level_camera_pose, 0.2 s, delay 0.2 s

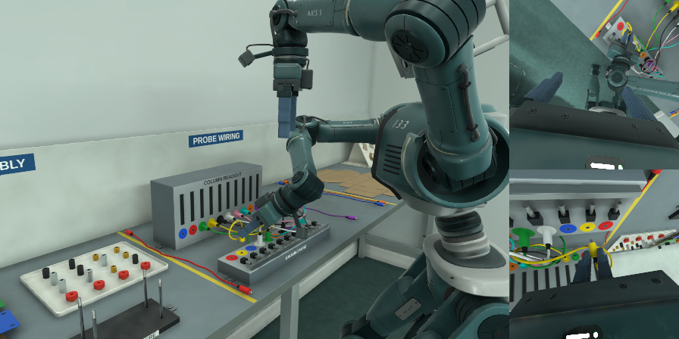R -20 351 837, -69 67 28, -39 -1 -92, 13. L 67 72 700, 0 100 0, 20 0 98, 110. Base. Camera 450, 0 22 98, 100 -1 0
R495588459431567528461499408013 L517518425500600500520500598110 B500500500

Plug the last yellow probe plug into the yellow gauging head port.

R495589459431567528461499408000
